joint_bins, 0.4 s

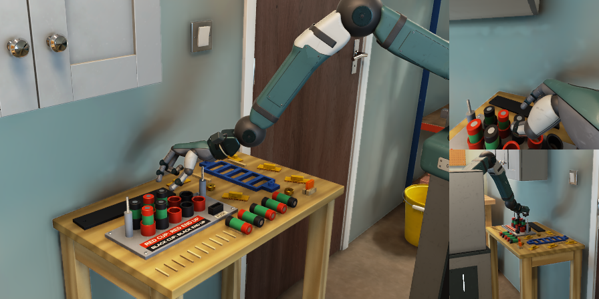R joints 55 54 93 -27 48, 497 -568 101, 64 -14 -75, -3 -99 16, 19, tips 15 23 124, 15 71 126, 7 43 72. Torso joints 657. Base. Camera 1281 301 628, -70 -62 -35, -66 75 2

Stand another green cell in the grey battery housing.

120 103 168 119 21 52 128 128 128 128 128 128 127 128 130 128 128 128 128
